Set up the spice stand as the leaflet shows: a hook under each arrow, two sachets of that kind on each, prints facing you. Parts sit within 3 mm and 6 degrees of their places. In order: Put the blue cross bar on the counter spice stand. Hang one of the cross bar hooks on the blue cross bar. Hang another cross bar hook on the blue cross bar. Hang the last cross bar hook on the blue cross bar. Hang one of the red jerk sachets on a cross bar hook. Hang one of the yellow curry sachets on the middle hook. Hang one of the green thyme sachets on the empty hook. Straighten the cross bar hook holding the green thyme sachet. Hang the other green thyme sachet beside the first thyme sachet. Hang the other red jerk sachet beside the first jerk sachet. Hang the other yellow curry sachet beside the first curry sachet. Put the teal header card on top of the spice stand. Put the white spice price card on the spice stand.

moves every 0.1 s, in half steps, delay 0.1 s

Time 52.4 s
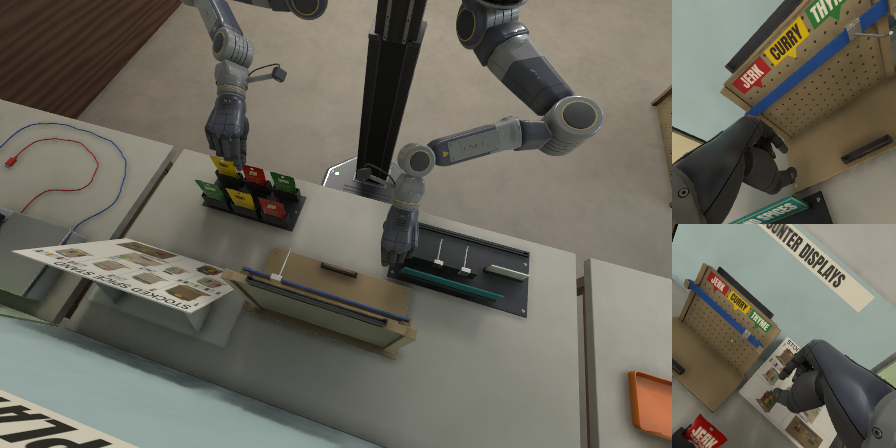C563 R446643362497591458494458410005t515532625i516561625m506544575r490540566l479539560e411606477 L533676319499598482524518595013t515473624i515433625m507457574r490459566l479461559e615617364

L599536514497500496500e579506551
L599536514497500496500e574508557
L598536516497500496500e570510564
L592542515e561510564
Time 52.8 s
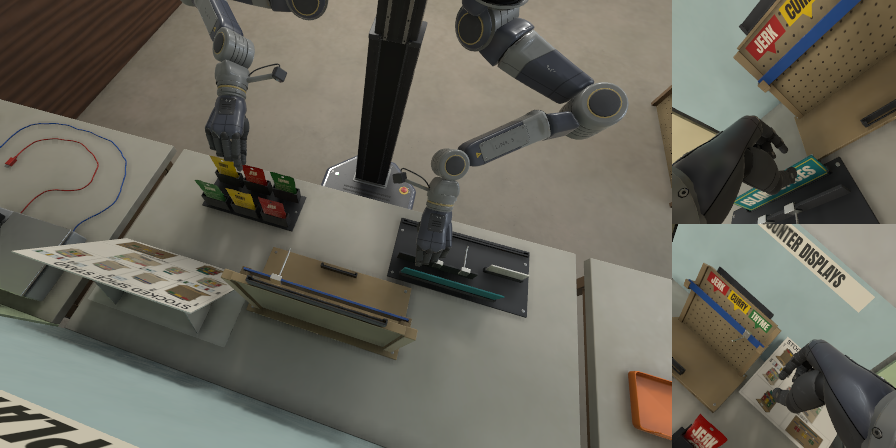C563 R446643362497591458494458410005t515532625i516561625m506544575r490540566l479539560e411606477 L558686322501598480525520595013t515473624i515433625m507457574r490459566l479461559e637620380

L583548514498500499500e548512559
L561544512498500499500
L537536508
L516520504
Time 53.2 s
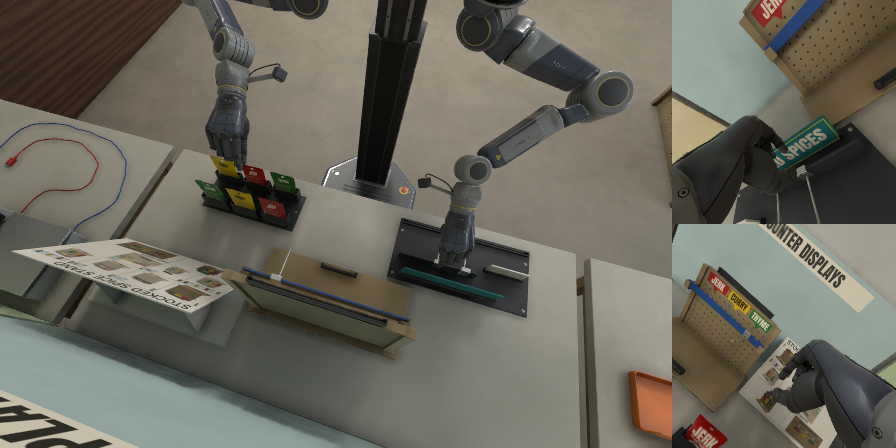C563 R447642363497591458494458410005t515532625i516561625m506544575r490540566l479539560e411606477 L571694324501598479525520595013t515473624i515433625m507457574r490459566l479461559e645622389

hold
hold
hold
L502510501
L500524500
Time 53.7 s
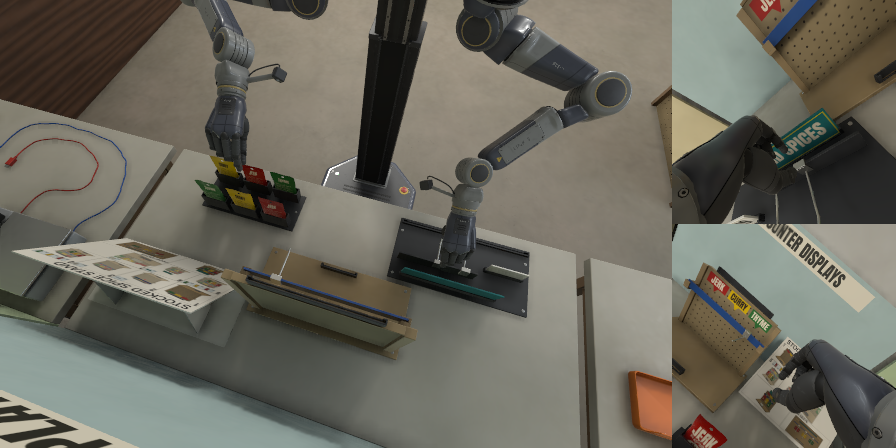C563 R446643362497591458494458409005t515532625i516561625m506544575r490540566l479539560e411606477 L572696324502598479525520595013t515473624i515433625m507457574r490459566l479461559e645623391

L499532502498500499500
L496534503t500496500i500505500
L499526502t500495500i501505500
L501516503i501506500e496510500
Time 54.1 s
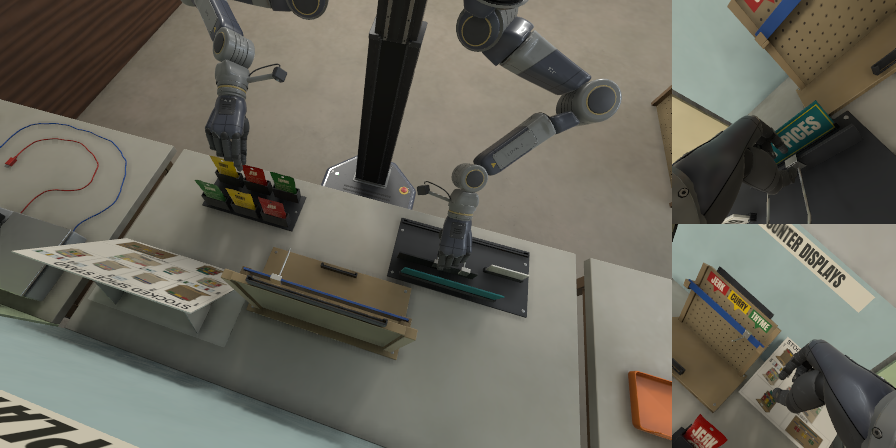C563 R446643362497591458494458409005t515532625i516561625m506544575r490540566l479539560e411606477 L572703324502598478525521595010t515471624i515436626m507457574r490459566l479461559e644630393

Lt500496500i501506500e498504499
Lt500496500i500505500
L499498502499498502500t500496500i500504500
Lt500496500i500501499
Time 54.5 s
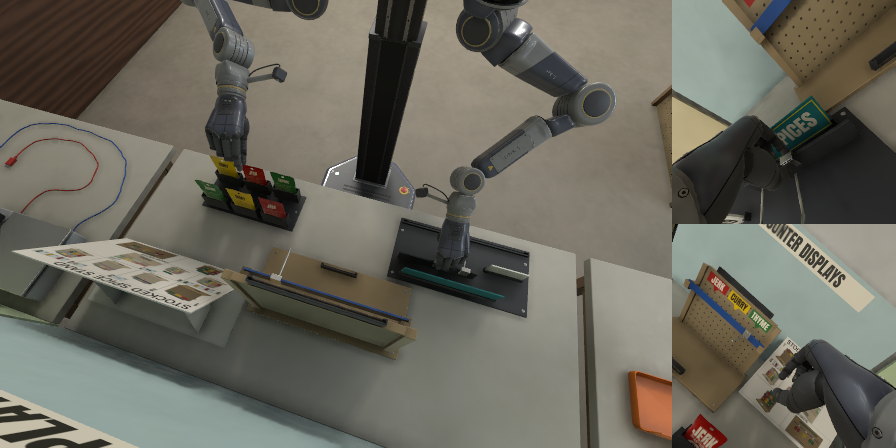C563 R446643362497591458494458409005t515532625i516561625m506544575r490540566l479539560e411606477 L572705324502598478525521595002t515466624i516441626m507457574r490459566l479461559e644631393

L501500503500500500500t500497499i501506498
Lt501490497i502513496m500500498r500500498l500500498
Lt502484494i504520493m500500497r500500497
Lt502482493i504522491m500500497r500500497l501500497
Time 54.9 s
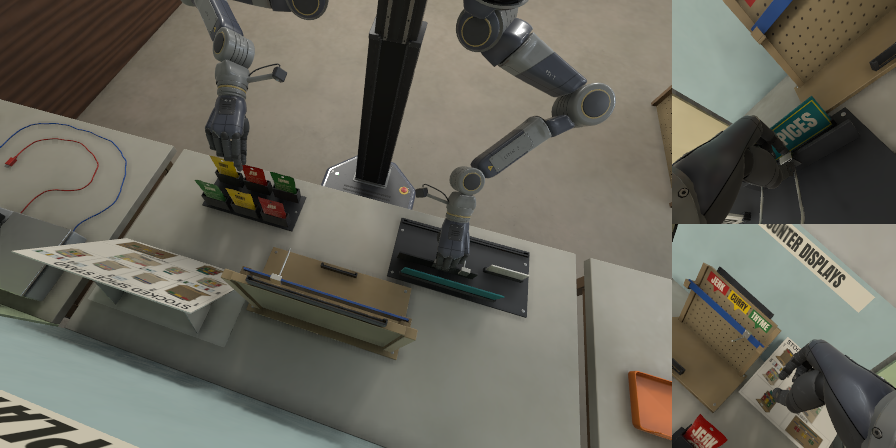C563 R446643362497591458494458410005t515532625i516561625m506544575r490540566l479539560e411606477 L572705324502598478525521595000t515464624i516442626m507457573r490459565l478461558e644631393

L501496503t502481493i503522491m500500497r500500497
L501480503m500500497r500500497l501499498
L499458502t502482493m500500497r500500497l501499498e506468489
L497436501m500500497r500500497l500500498e507450483
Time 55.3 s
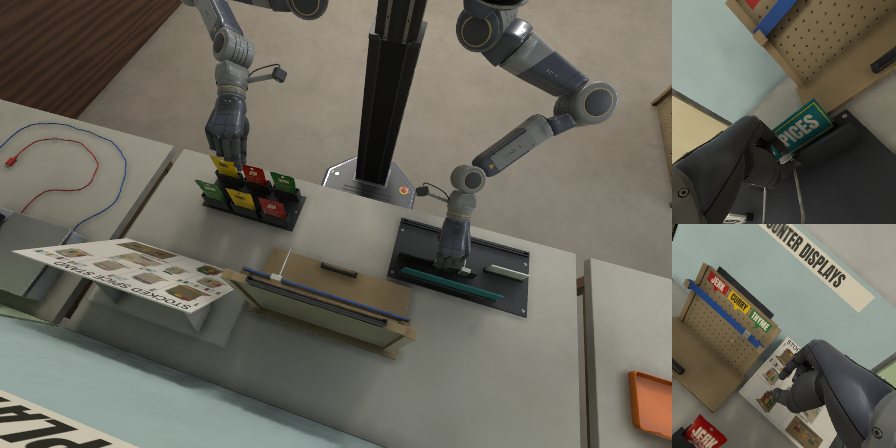C563 R446643362497591458494458409005t515532625i516561625m506544575r490540566l479539560e411606477 L572702324502598478525521595000t515464624i516443626m507456569r490459561l479460555e644630393

L489422499i504521491m500500497l500500498e503440477
L466422491t503480493m500500497r500499497l500500498e488448462
L440432484e465462443
L421444479m500500497l500499498
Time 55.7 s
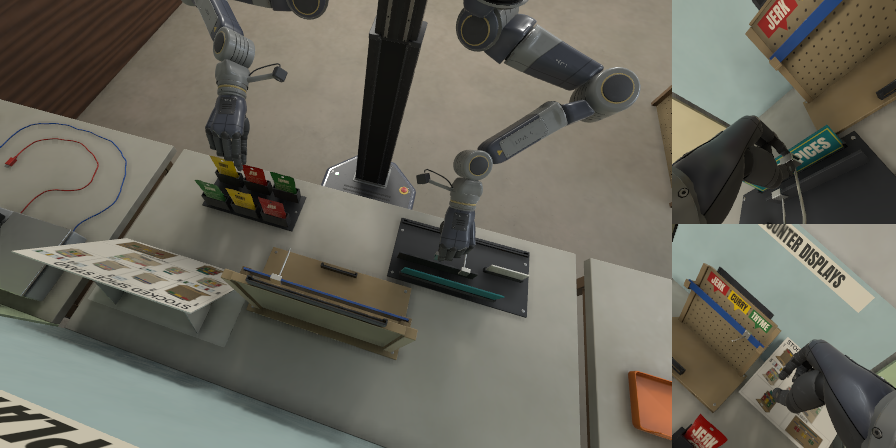C563 R447643363497591458494458410005t515532625i516561625m506544575r490540566l479539560e411606477 L566686323502598478525521595000t515465624i516444626m507456566r490459558l479460553e644619387

L413452477
L410454477m500499498r499499499e428484435
L410454477500500500500
L410454477
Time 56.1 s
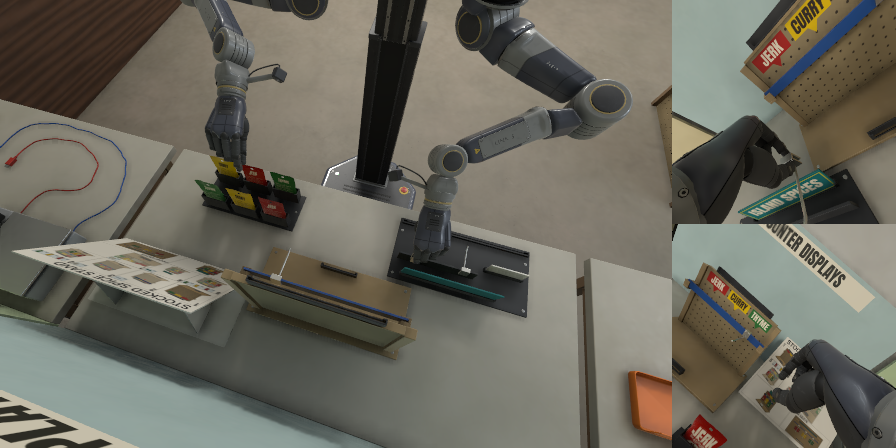C563 R446643362497591458494458409005t515532625i516561625m506544575r490540566l479539560e411606477 L544674316502598478525520595000t515465624i516444626m507455563r490458556l478459551e626614370

L411454476500500500500e419480453
L411454476e411476458
L408454477e414478466
L410456477500500500500
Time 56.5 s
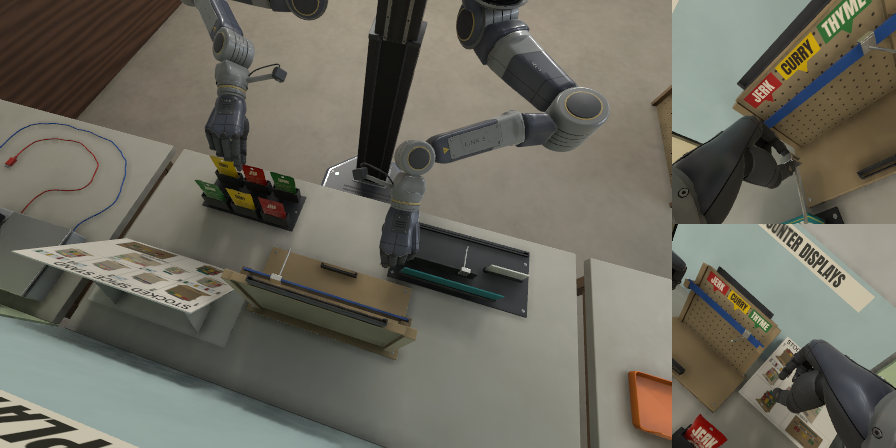C563 R446642362497591458494458410005t515532625i516561625m506544575r490540566l479539560e411606477 L526665311502598479525520595000t515465624i516444626m507455563r490458556l478459551e612610362

L413456477
L416460471
L420468467e416486492
L433482460e418490497
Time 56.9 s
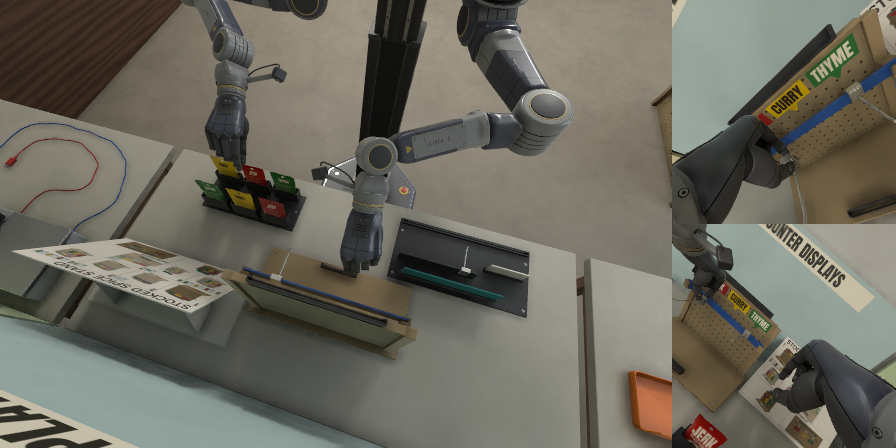C563 R446643363497591458493458410005t515532625i516561625m506544575r490540566l479539560e411606477 L507657305503598480525519595000t515465624i516444626m507455563r490458556l478459551e592607357

L446494453
L459502458
L472506467
L487502482
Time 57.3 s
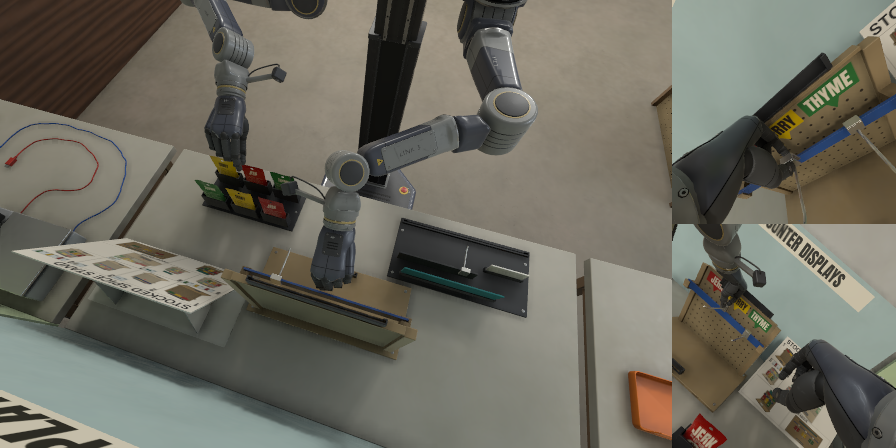C563 R446643362497591458493458410005t515532625i516561625m506544575r490540566l479539560e411606477 L494656295503598480525519595000t515465624i516444626m507455563r490458556l478459551e574607358

hold
hold
hold
hold
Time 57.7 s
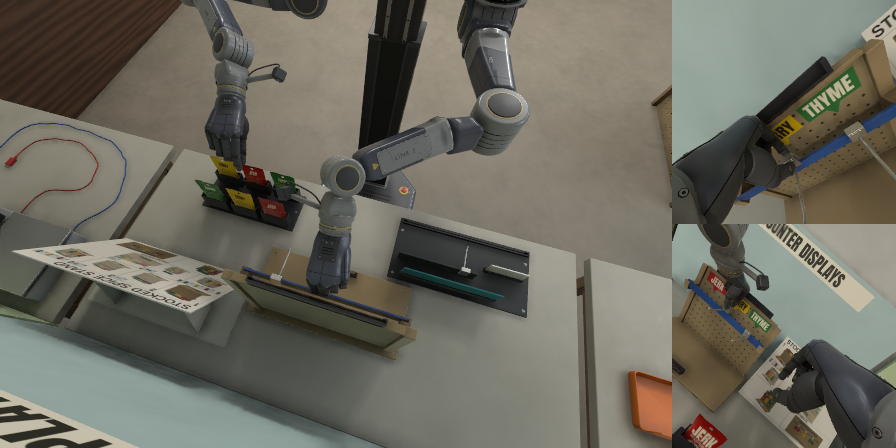C563 R446643363497591458494458410005t515532625i516561625m506544575r490540566l479539560e411606477 L493656294502598479525520595000t515465624i516444626m507455563r490458556l478459551e574607358

hold
L501504498504504500500
L499508493507508499500
L499508493
L501506494
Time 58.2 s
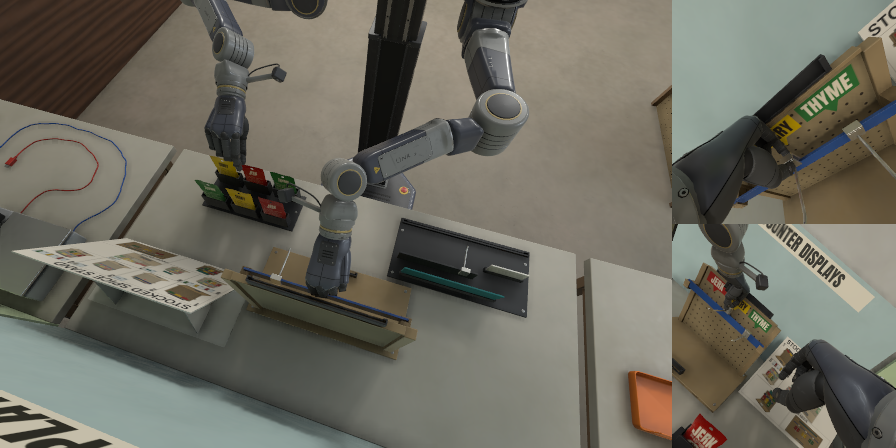C563 R446643363497591458494458410005t515532625i516561625m506544575r490540566l479539560e411606477 L493658293502598482528517595000t515465624i516444626m507455563r490458556l478459551e573608358

L501506498500500500500
L502508501
L502512501t503480492i504519492r500499500l500499500
L504516502
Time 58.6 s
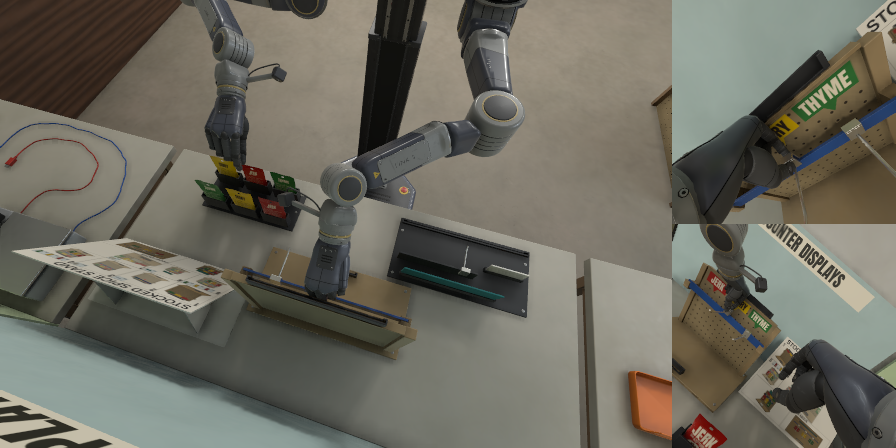C563 R446643363497591458494458410005t515532625i516561625m506544575r490540566l479539560e411606477 L493659292502598482528516595000t515465624i516444626m507455563r490458556l478459551e572609358

L504518502
L501518503i491520490
L501514503
hold
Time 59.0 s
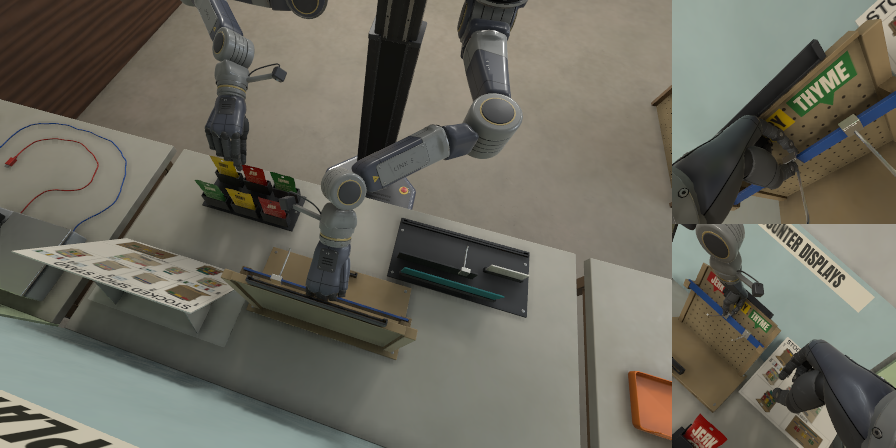C563 R446643363497591458494458410005t515532625i516561625m506544575r490540566l479539560e411606477 L493663293502598482528516595000t517465624i524445626m507455563r490457556l478458551e572611358

Lt505479492i497520491
hold
hold
L506500501t506479492i498520491
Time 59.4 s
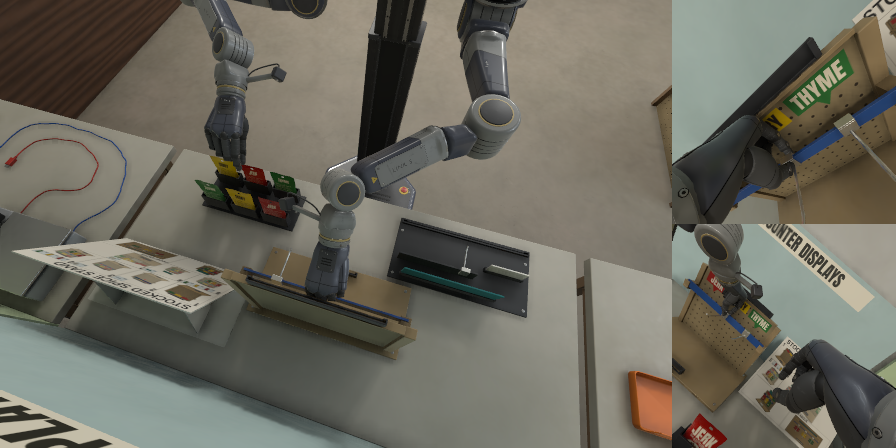C563 R446643363497591458493458410005t515532625i516561625m506544575r490540566l479539560e411606477 L492663293502598482528516595000t516465624i522444626m507455563r490457556l478458551e572611358

L506500501t505484495i497516493
Lt502495498i500506498
L504500502499500497500t501501500i506500500
L502500501500500500500t500502500i504498500
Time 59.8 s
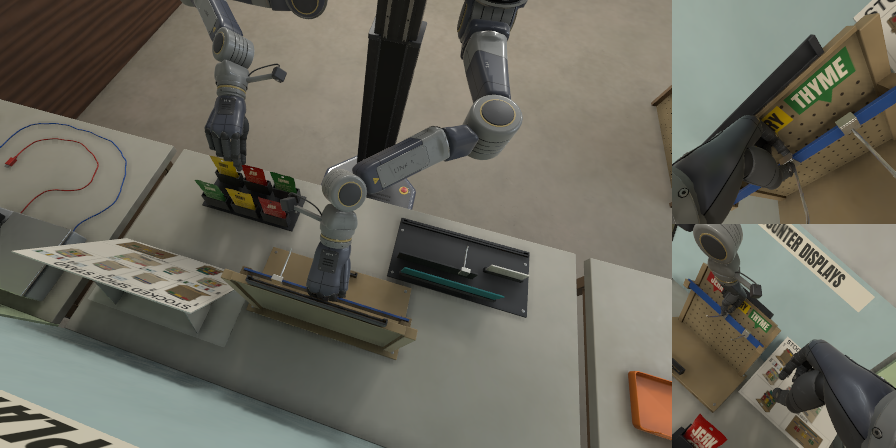C563 R446643362497591458494458410005t515532625i516561625m506544575r490540566l479539560e411606477 L493663293502598482528516595001t515466624i518444626m507455563r490457556l478458551e573611358

L502496501t500503500i502497500
L504482502t500503500i501496500e501486498
L505468507t500504500i498494500m500501505r500501502l501502502
L519466519t499502500i496496500m500502507r500502506l500501503
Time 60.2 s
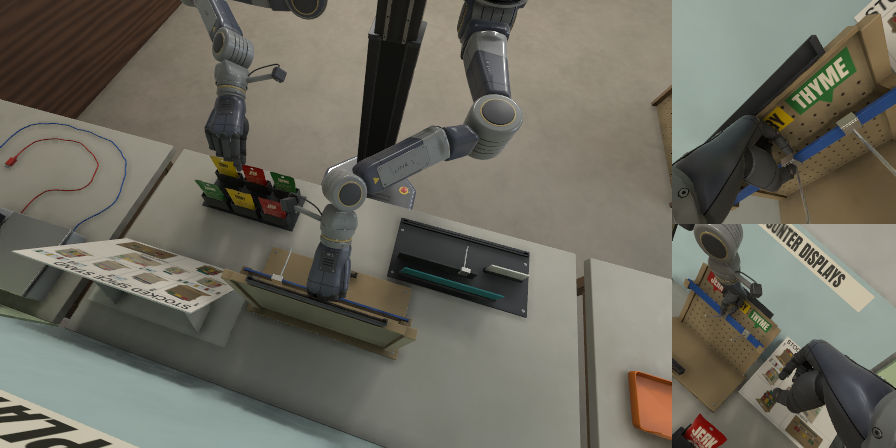C563 R446643362497591458494458410005t515532625i516561625m506544575r490540566l479539560e411606477 L493662292503598482528516595006t516469624i522440626m507455563r490457556l478458551e573610358

L539472534t499502500i495496500m500502507r500501504l500501504
L562488546t500502500i497496500m499500506l500501503
L579504551t500502500i497497499m499499504r500500502l501502504e589500499
L589520540501500503500m500499503l501501504e596504506
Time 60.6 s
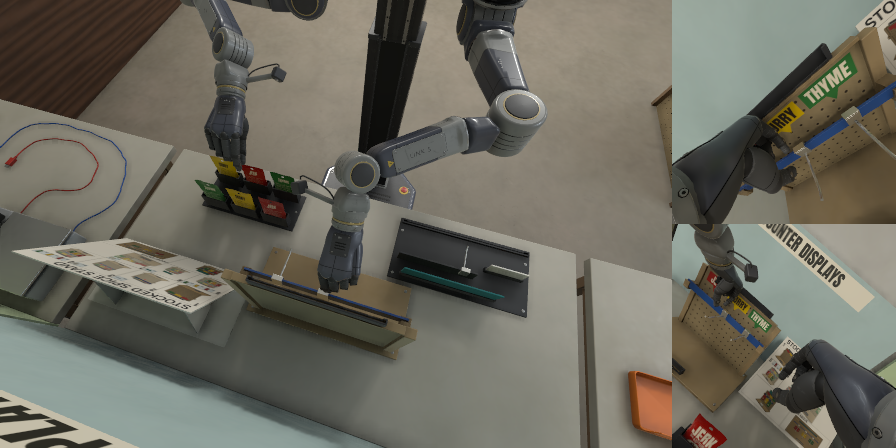C563 R446643363497591458494458410005t515532625i516561625m506544575r490540566l479539560e411606477 L501657299502598482528517594011t515472624i517435626m506457571r490459561l478460555e584607357

L594530527r500500502e591514512
L595538521501498503500i499500500r500500502e594520520
L594538518500498504500r500500502e588522526
L595538516e589522533
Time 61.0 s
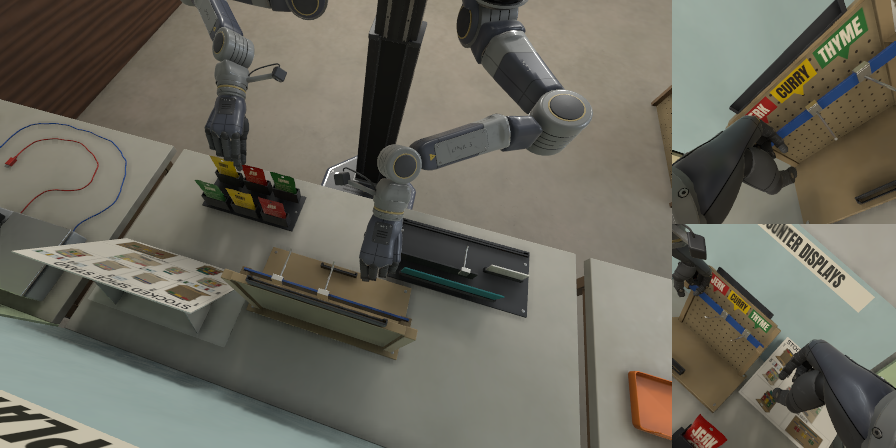C563 R446643362497591458494458410005t515532625i516561625m506544575r490540566l479539560e411606477 L521663306500598482527518595013t515473624i515433625m506457574r490459564l479461559e605609360

L595536516501500503500r500501501e583522539
L594536518500498504500r500501501e582518546
L595536516500498504500
L594536515500500504500r500500501
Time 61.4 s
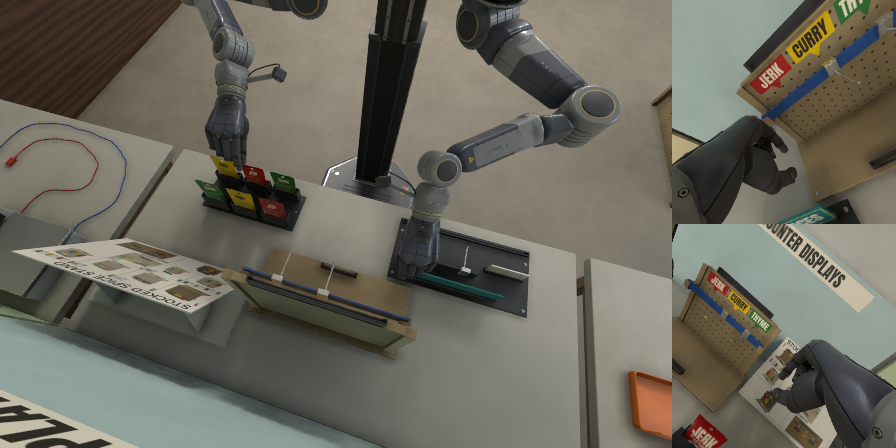C563 R446643362497591458494458410005t515532625i516561625m506544575r490540566l479539560e411606477 L541671309498598481526519595013t515473624i515433625m506457574r490460565l479461559e624614369

L593536517500500504500
L593538517501498503500e565512566
L594538515501498503500e558506567
L594536515500498504500e552502568
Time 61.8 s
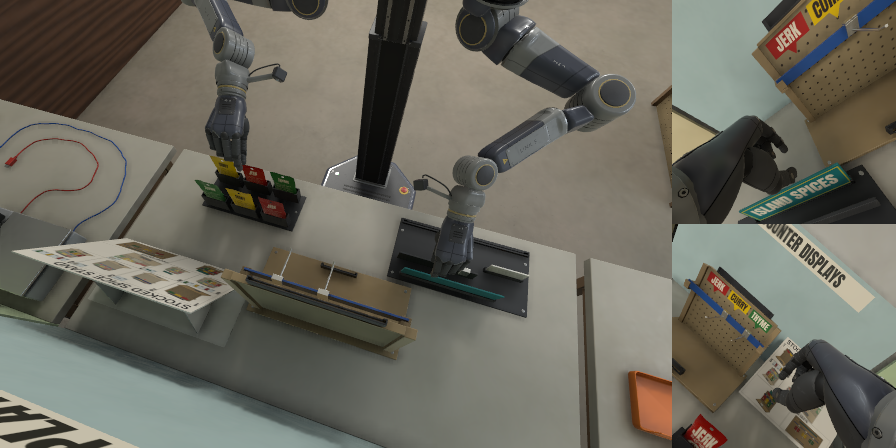C563 R446643362497591458494458410005t515532625i516561625m506544575r490540566l479539560e411606477 L565681313495598481524519595013t515473624i515433625m506457574r490460566l479461559e644619387

L593536517
L586542516499500502500
L576548515
L554544513
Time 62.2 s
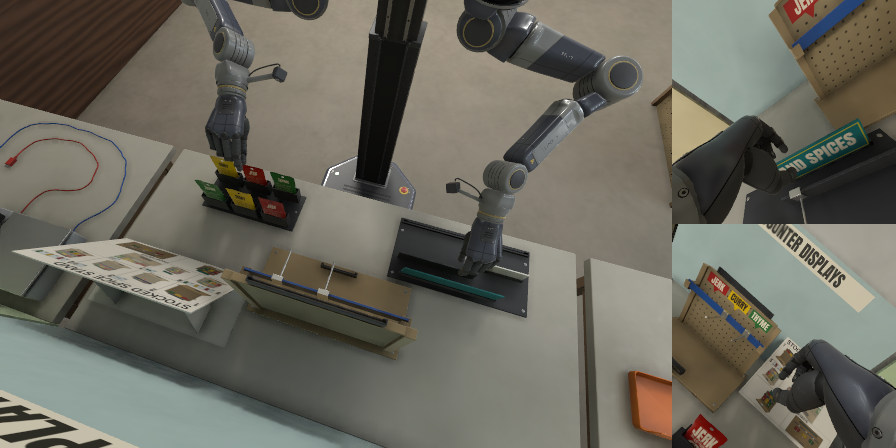C563 R446643363497591458494458410005t515532625i516561625m506544575r490540566l479539560e411606477 L582689316493598481523520595013t515473624i515433625m506457574r490460566l479461559e651620399

L534534509
L515518506
hold
hold
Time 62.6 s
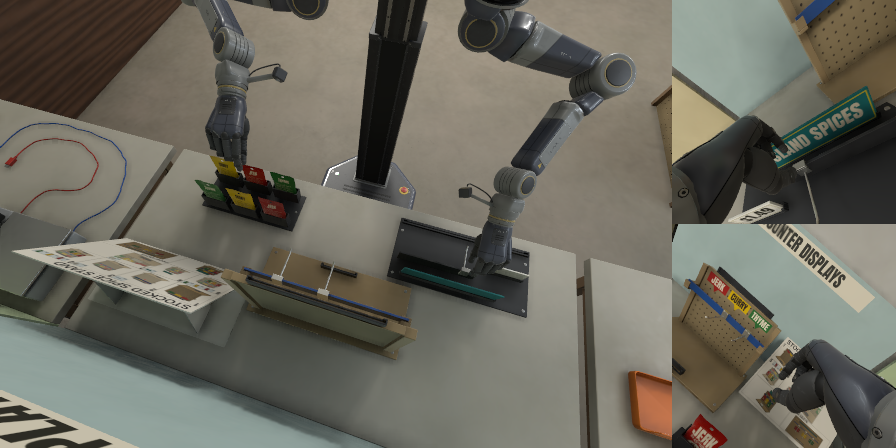C563 R447643362497591458494458409005t515532625i516561625m506544575r490540566l479539560e411606477 L591696318492598481524521595013t515473624i515433625m506457574r490460566l479461559e653623405

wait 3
L499498502
hold
hold
L498512504
L496526503501498503500
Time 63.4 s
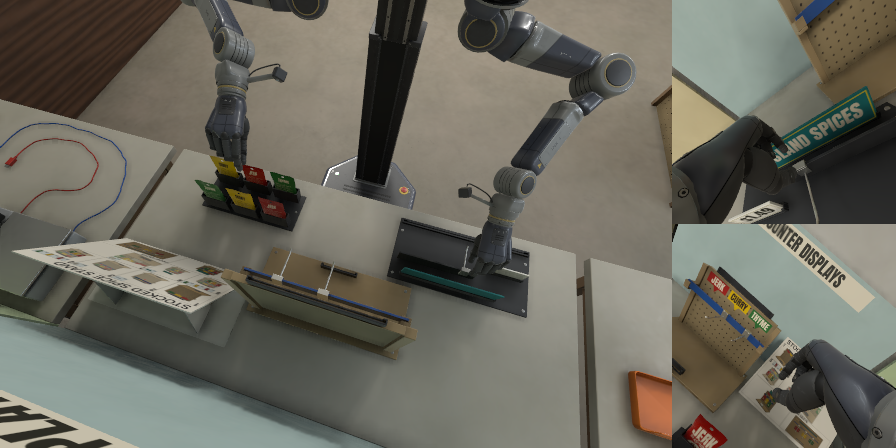C563 R446643362497591458494458410005t515532625i516561625m506544575r490540566l479539560e411606477 L590697318493598481523520595013t515473624i515433625m506457574r490460566l479461559e653624405

L495532504
L495534504t500496500i500503500
L498526504i500504500
L501516503t500496500i500504500
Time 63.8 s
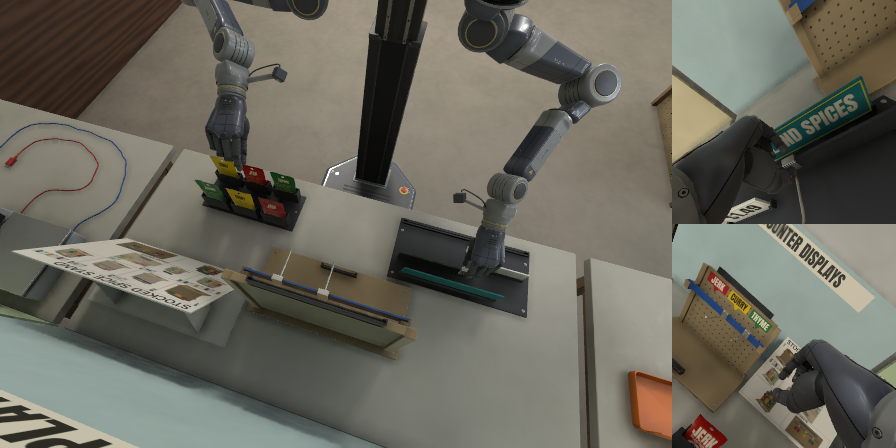C563 R446643362497591458494458409005t515532625i516561625m506544575r490540566l479539560e411606477 L589704319491598481522520595010t515471624i515434625m507457574r490460566l479461559e651630406

Lt500496500i500504500
Lt500496500i501504500
Lt500496500i501504500
Lt500496500i501504500
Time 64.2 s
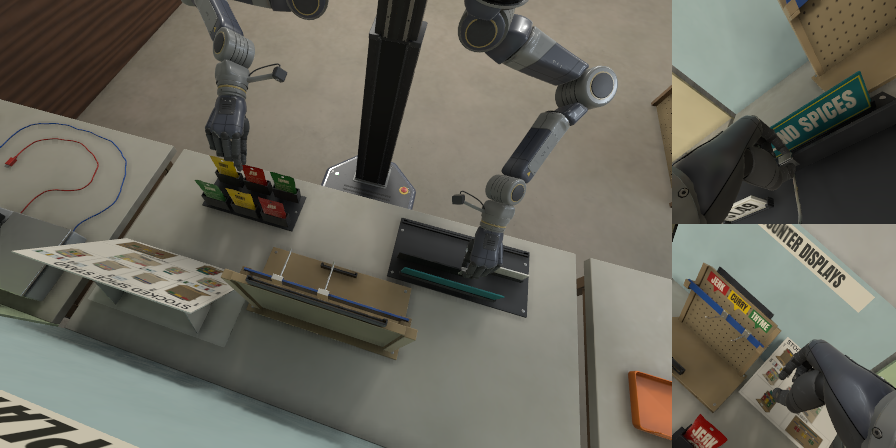C563 R446643362497591458494458410005t515532625i516561625m506544575r490540566l479539560e411606477 L589705319492598481522520595003t515466624i516439625m506457574r490460566l479461559e651632406

Lt500496500i499500500
Lt500498499i500503499
Lt500492497i501510497m500500498r500500498l500500499
Lt502486495i503516494m500500497r500500497l501500497
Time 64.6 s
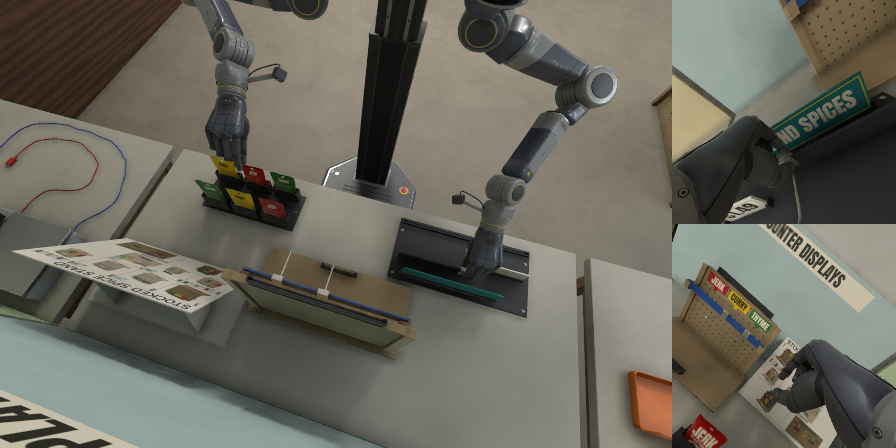C563 R446643362497591458494458410005t515532625i516561625m506544575r490540566l479539560e411606477 L589705319492598481522520595000t515464624i516441625m506456574r490460566l479461559e651632406

L499496502t502485494i503517493m500500497r500500497
L499482502t502484495i503516494m500500497r500500497l501499497e504482493
L499462502m500500497r500500497e509466491
L499440502t501484494m500500497r500500497l500500498e513448489
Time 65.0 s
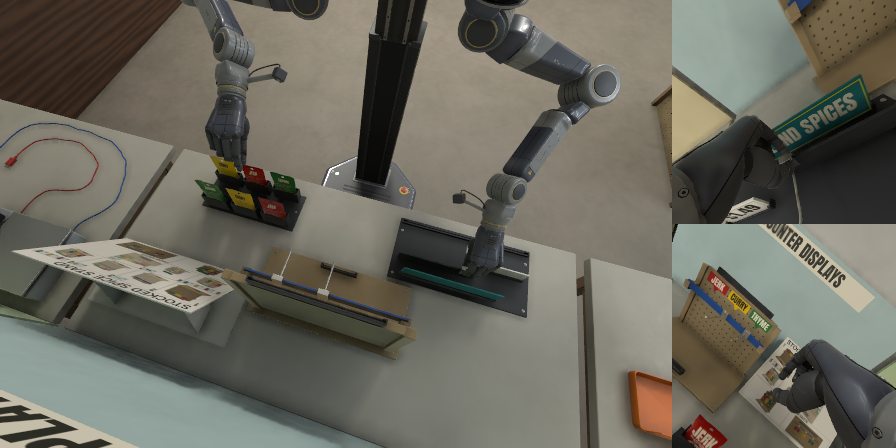C563 R446642362497591458494458410005t515532625i516561625m506544575r490540566l479539560e411606477 L589703319492598481522520595000t515464624i516442625m507456570r490460562l479460556e651630406

L492424498t501484494m500500497r500500497l500500498e511438483
L473424490e501442469
L452430484m500500497r500499497l500499498e488460455
L432440478e474474441
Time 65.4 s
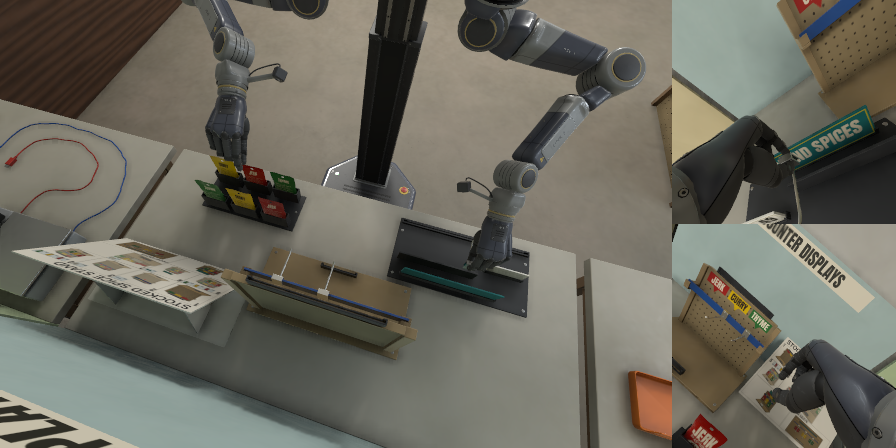C563 R447643363497591458494458410005t515532625i516561625m506544575r490540566l479539560e411606477 L585687317492598481522520595000t515463624i517442625m507456567r490460559l479460553e653618402

L421450474m500500497l500499498e462482430
L416454471e456486429
L416454471t502485494m500499498r500499499l500499499e451486431
L417452472500500500500e445480433
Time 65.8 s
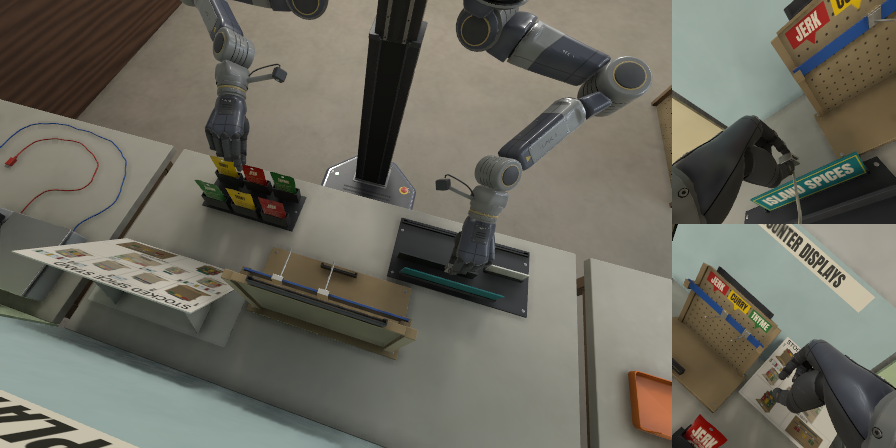C563 R446643362497591458494458409005t515532625i516561625m506544575r490540566l479539560e411606477 L565675310492598481522520595000t515463624i517442625m507456563r490459557l478458551e642612384

L416452474e439480436
L417452472500500500500r499498499e433474438
L419454473
L417454472500500500500
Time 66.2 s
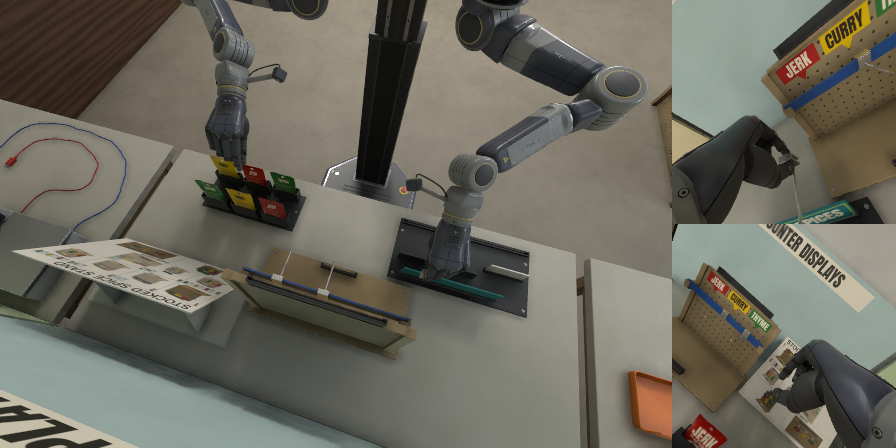C563 R446643363497591458493458409005t515532625i516561625m506544575r490540566l479539560e411606477 L549666304492598482523519595000t515463624i517442625m507455562r490457556l478458551e632608373

L418452470500500500500
L424462469e426482461
L428470464e426484468
L438484458e425496472
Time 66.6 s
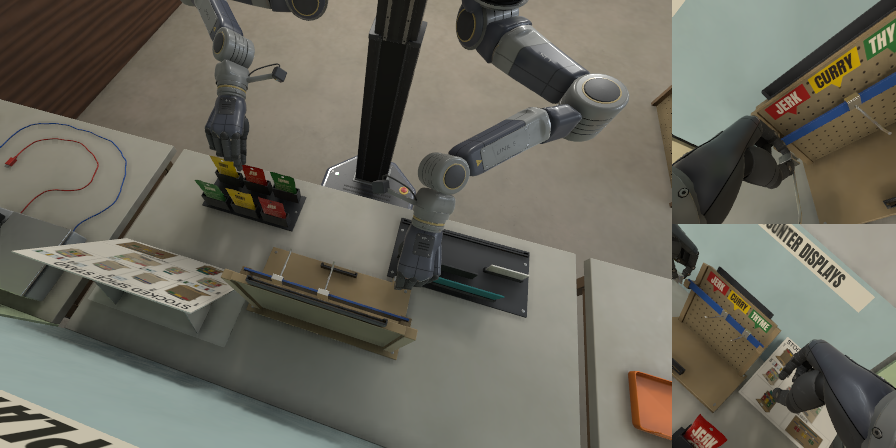C563 R446642362497591458494458410005t515532625i516561625m506544575r490540566l479539560e411606477 L531657297492598483523519596000t515463624i517442625m507455562r490457556l478458551e616604364

L447498454500500500500e432508478
L461502459e441506487
L473502470
L488500485
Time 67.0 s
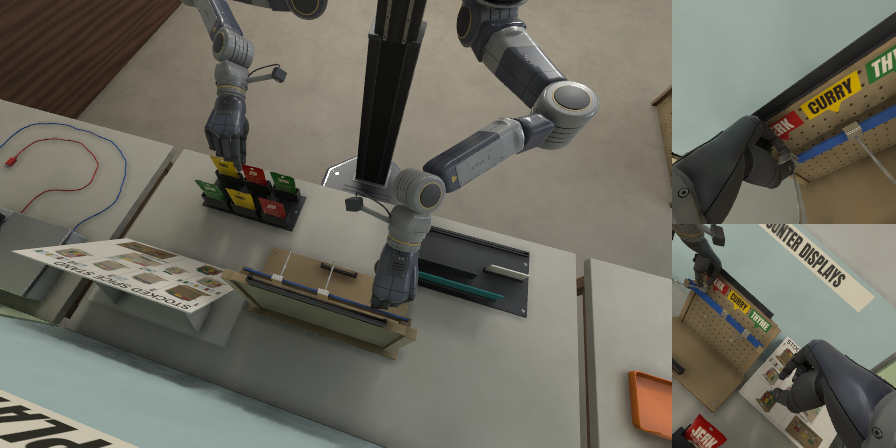C563 R446643362497591458493458409005t515532625i516561625m506544575r490540566l479539560e411606477 L520656287492598483523518596000t515463624i517442625m507455562r490457556l478458551e602604359

hold
hold
hold
hold
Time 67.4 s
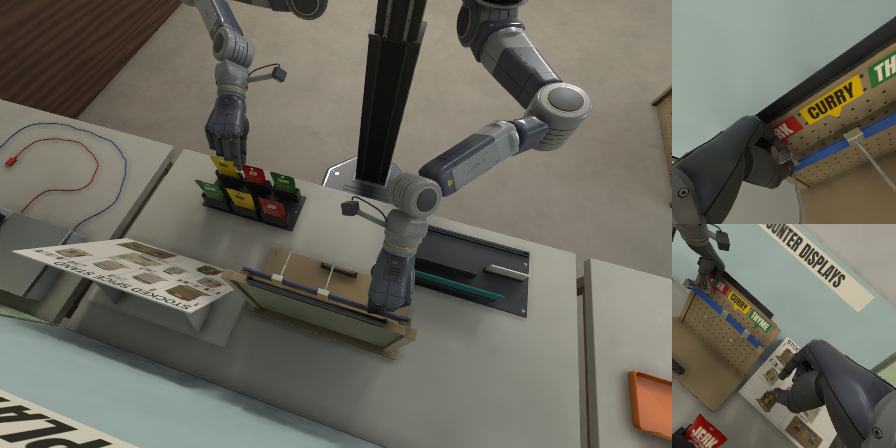C563 R446643362497591458494458410005t515532625i516561625m506544575r490540566l479539560e411606477 L519656286492598483523519596000t515463624i517442625m507455562r490457556l478458551e599604358

hold
L504500502
hold
hold
Lt503484494
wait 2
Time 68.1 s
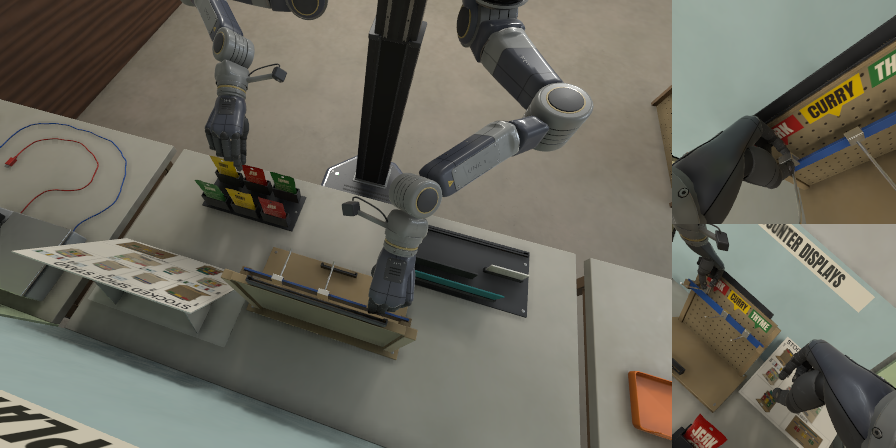C563 R446643362497591458494458410005t515532625i516561625m506544575r490540566l479539560e411606477 L519657286492598483523519596000t516463624i517442625m507455562r490457556l478458551e599605358

L503500499501504498500
L504504497504508497500
L502506496
L501506494
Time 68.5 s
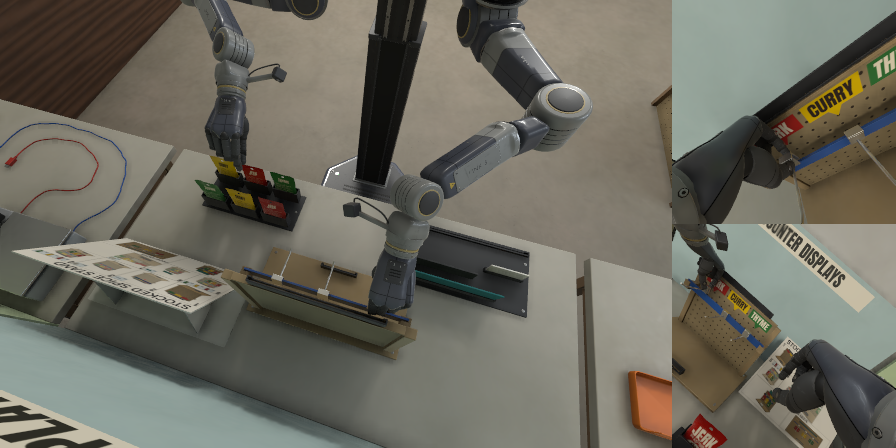C563 R446643363497591458494458410005t515532625i516561625m506544575r490540566l479539560e411606477 L519657285493598484526517595000t516463624i517442625m507455562r490457556l478458551e599605358

L500506496
L500508500
L501514503
L503518504
